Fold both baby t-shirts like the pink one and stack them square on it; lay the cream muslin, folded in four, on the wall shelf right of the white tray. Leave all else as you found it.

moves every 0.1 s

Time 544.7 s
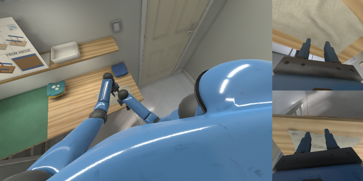C560 R470698330488598513422499437042e538652272 L451699353510599487578500563042e444632281

L500499500500500500500
hold
L500500500500500500503
hold
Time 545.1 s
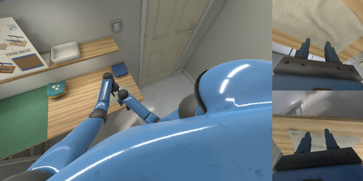C560 R470698330488598513422499437042e538652272 L451699353511599487578500563045e445632281

hold
hold
B503506494
B507518484
B513530473
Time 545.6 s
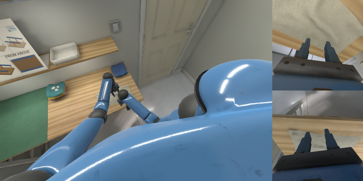C560 R469698330488598513422499437042e536652272 L450698353510599487578500563045e442632281

B517540465
B521548458
B524554452
B525556450
